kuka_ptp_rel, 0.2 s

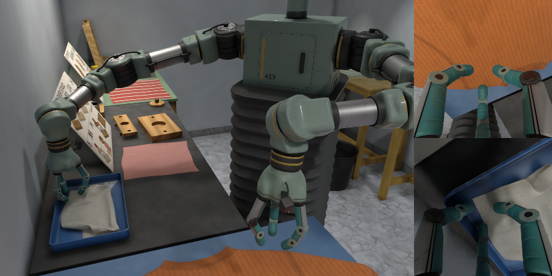R joints 72 52 -87 54 -118 89 79, 548 -502 20, -1 1 -100, 22 98 1, 40, tips 0 -28 146, 24 14 147, -24 14 147. L joints 89 29 -94 87 -127 94 -9, 592 142 140, 17 -3 -99, 76 -64 15, 36, tips 0 26 147, 23 -13 147, -23 -13 147. Torso joints 366. Base. Camera 1129 288 607, -80 -43 -42, -47 88 -1

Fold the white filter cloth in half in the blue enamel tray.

R: PTP_REL {A1 -0.01, A2 -0.03, A3 0.00, A4 -0.07, A5 0.01, A6 -0.01, A7 -0.03}
R: GRIP(40.1)
L: PTP_REL {A1 0.00, A2 -0.03, A3 -0.01, A4 -0.05, A5 0.01, A6 0.00, A7 -0.02}
L: GRIP(36.3)
